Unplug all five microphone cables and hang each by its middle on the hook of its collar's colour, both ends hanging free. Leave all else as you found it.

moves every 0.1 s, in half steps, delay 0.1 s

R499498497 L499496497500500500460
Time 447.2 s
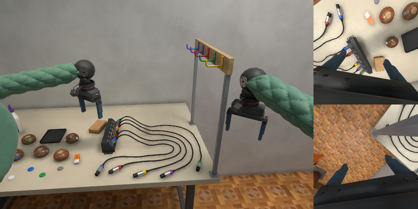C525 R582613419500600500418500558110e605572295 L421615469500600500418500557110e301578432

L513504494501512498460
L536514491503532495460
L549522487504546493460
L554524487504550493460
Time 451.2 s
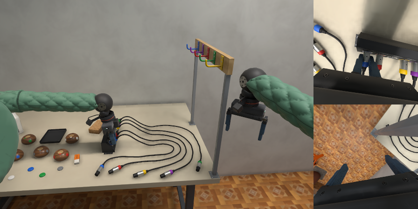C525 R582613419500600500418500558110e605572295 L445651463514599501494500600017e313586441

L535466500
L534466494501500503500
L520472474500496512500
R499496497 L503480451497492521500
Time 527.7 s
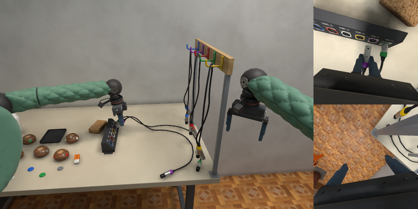C525 R582613419500600500418500558110e605574295 L451646498513599501493500600017e327591448

L498498404495488513500
L500494393496488514500
L499492391495488516500
L497494390495486516500
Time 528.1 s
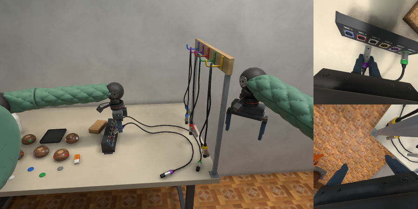C525 R582613419500600500418500558110e605574295 L451645476503600499484501599017e326590447

L496494391495486516500e518492508
L491496388495486516500e523492509
L485500391493486517500e521492508
L472508400493486517500
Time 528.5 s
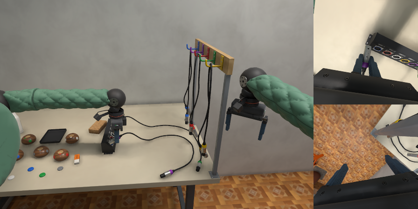C525 R582613419500600500418500558110e605573295 L449645453492600496474501596017e327588448

L460512410494486518500
L450520422494486518500
L448526439495486516500
L452534456496488514500
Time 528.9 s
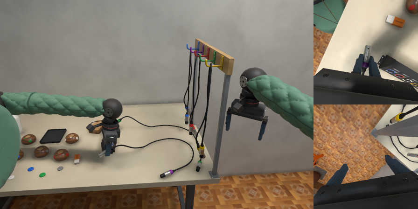C525 R582613419500600500418500558110e605573295 L442648437481598492465501594017e326589447

L463538469497492510500e490514497
L469538477497496505500e489512496
L476528486498496503511
L486516492
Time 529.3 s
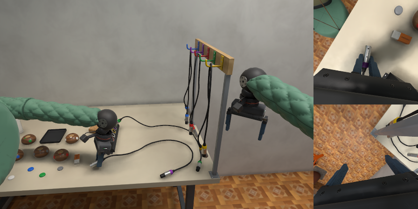C525 R582613419500600500418500558110e605573295 L432657429475596488458501591017e321592445

hold
hold
hold
hold
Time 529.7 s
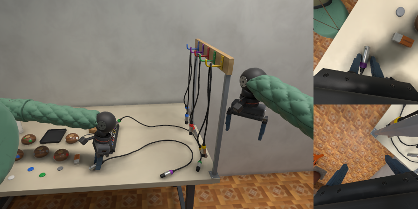C525 R582613419500600500418500558110e605573295 L431659429474596487457501590028e320593445

hold
hold
hold
L508466498
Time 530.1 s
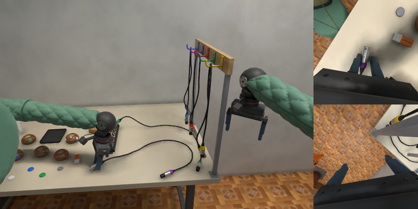C525 R582613419500600500418500558110e605573295 L431659429474596487457501590028e320593445

L520438502
L540432512501504498500
L558444527502506497500
L577466543504508493500e572480528
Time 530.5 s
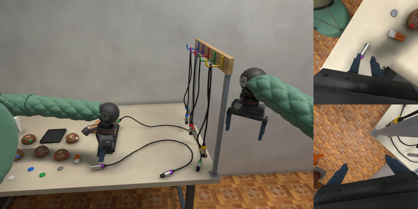C525 R582613419500600500418500558110e605573295 L437648431475596488459501591028e324590446

L589488554503510490500
L595496560503510490500
L596496561504512489500
L595498560504512489500e584504523
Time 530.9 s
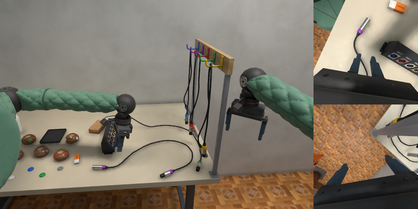C525 R582613419500600500418500558110e605573295 L454645442479597491464501593028e339587452

L593498559504510489500e581500520
L595498560504510489500e585502517
L595498560505512487500e584506514
L594496562505512487500
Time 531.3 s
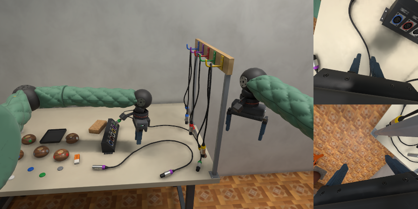C525 R582613419500600500418500558110e605573295 L477645457487599495474502596028e356587456

L595496563505512487500
L593498559504512489500
L589500557504510489500e588510505
L577498550505508491500e578506502
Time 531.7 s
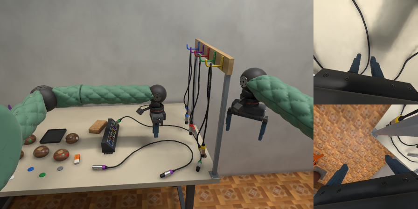C525 R582613419500600500418500558110e605573295 L498645470495600497483502598028e373588458

L560496540505508491500e564510501
L530498520
hold
L497498501
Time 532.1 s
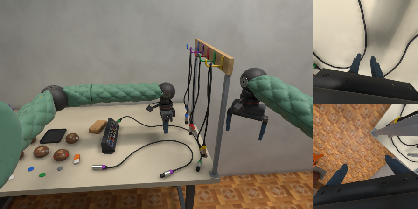C525 R582613419500600500418500558110e605573295 L509645477500600499487500599028e384588458

R498496499
hold
hold
hold
L496498500
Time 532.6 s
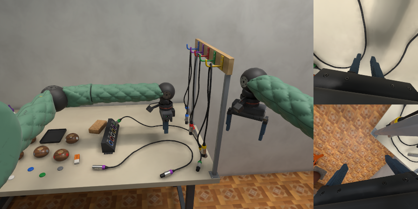C525 R582613419500600500418500558110e605573295 L509645478500600500487500599028e384588458

hold
hold
hold
L487520495500490500500
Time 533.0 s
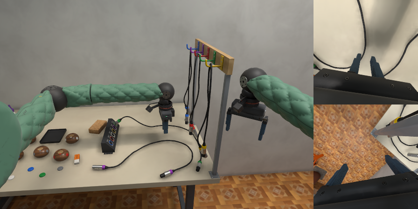C525 R582613419500600500418500558110e605573295 L509645478500600500487500599028e383588458

L476544490500482500500
L477550491500484500500
L489542496500490500500
L495540497500494500500e507520500
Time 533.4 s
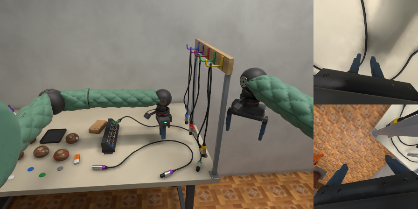C525 R582613419500600500418500558110e605573295 L505654476500600500477500597028e380592458

L497532498
L498514499
R499496497
hold
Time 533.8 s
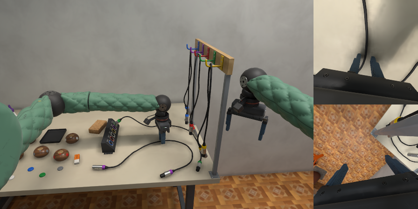C525 R582613419500600500418500558110e605573295 L505660476500600500475500597028e379595458

L499498497500500500472
hold
hold
hold
hold
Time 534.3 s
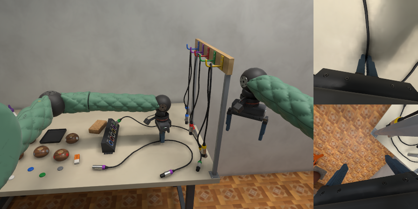C525 R582613419500600500418500558110e605573295 L505660476500600500475500597006e379595458

hold
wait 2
L498478499
L498458499501502498500
L499444497505506496500
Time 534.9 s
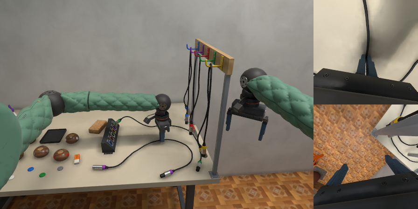C525 R582613419500600500418500558110e605573295 L505658476500600500475500597005e379594458

L498442496510510494500
L499440495514516492500e494476499
L499436495518520490500
L497424494518520490500
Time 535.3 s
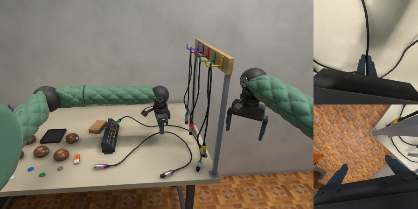C525 R582613419500600500418500558110e605573295 L505645476506599508485493599005e376589458

L497404494519522488500
L498390492522526485500e475462495
L498386492528530484500e469462493
L499384490533536480500e465474493
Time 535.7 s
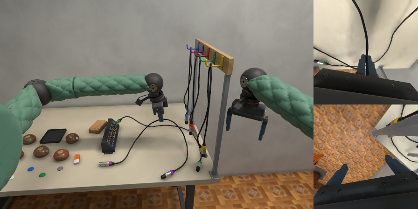C525 R582613419500600500418500558110e605573295 L504628475517597520499480598005e368581457

L498382487536540477500e454480492
L496386486536540477500e455480490
L499386486535540479500
L499390486534540478500
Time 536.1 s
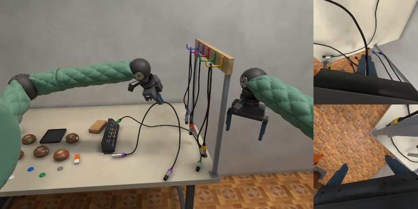C525 R582613419500600500418500558110e605573295 L504599472542583537523450584005e357574455

L501386487535540476500
L504390489534540478500e466496491
L510388492535540479500e475492492
L516394500533536480500
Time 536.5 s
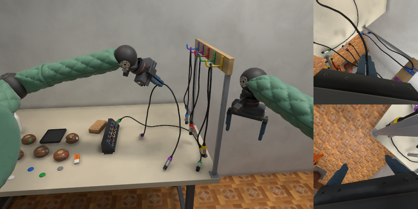C525 R582613419500600500418500558110e605573295 L504575470566563540535427558005e347572452

L525402508530534480500
L530412513527530481500
L532416516526528483500e519506507
L535420520523528484500e528500507
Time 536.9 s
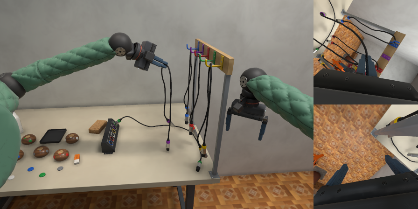C525 R582613419500600500418500558110e605573295 L509557472581547534536413534005e345571452

L536424521522526485500
L533440519519520488500
L528454519513514489500
L527464521510512492500
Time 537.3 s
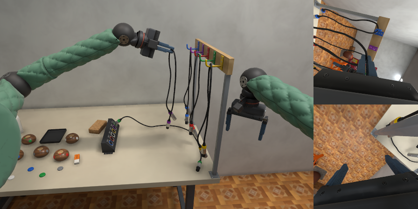C525 R582613419500600500418500558110e605573295 L517541478592532524530405512005e350571453

L529470522509510493500
L529472522509508493500
L525476517507506495500e540504507
L513486510505504499500
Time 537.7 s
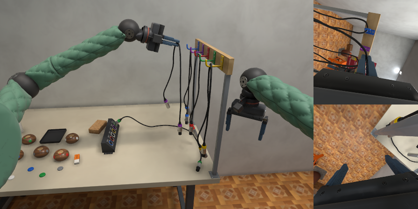C525 R582613419500600500418500558110e605573295 L524535483595526519526404503005e357572454

L504492500
hold
hold
hold
